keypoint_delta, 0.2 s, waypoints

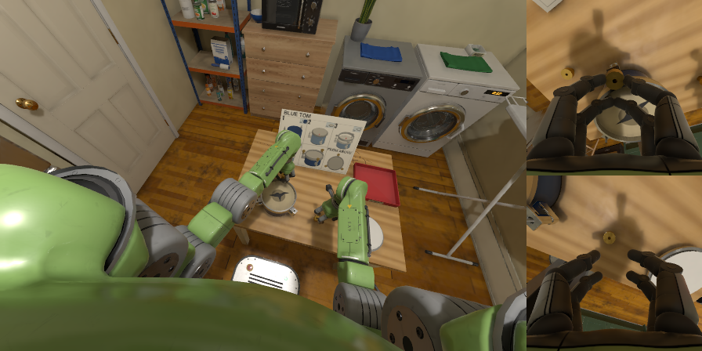R 275 747 238, 0 100 0, 97 0 22, 37, tips 19 -27 146, 18 27 147, -18 26 147, -18 -27 147. L 91 744 436, 0 100 0, 75 0 -66, 20, tips 18 19 146, 18 -18 146, -18 -6 142, -18 6 142. Base. Camera 1618, 0 86 51, 100 0 0

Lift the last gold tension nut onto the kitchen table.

R500500500505500501496500499t500500500i500500500m500500500r500500500 L506500497493500517505499481t500487495i500519492m500507497r500494497 B500500500
